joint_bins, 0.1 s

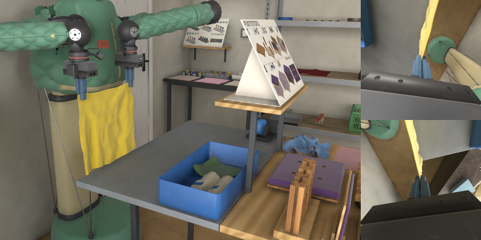R joints 102 99 -98 132 91 -94 -57, 470 -548 1117, 0 0 -100, 100 0 0, 2. L joints 101 0 -96 112 -82 80 20, 474 -276 1117, 0 0 -100, -100 0 0, 2. Torso joints 761. Base. Camera 1311 -1423 1385, -44 85 -28, 88 47 2

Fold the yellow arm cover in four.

127 129 128 129 127 129 128 2 127 128 127 129 127 127 129 0 128 128 128 128
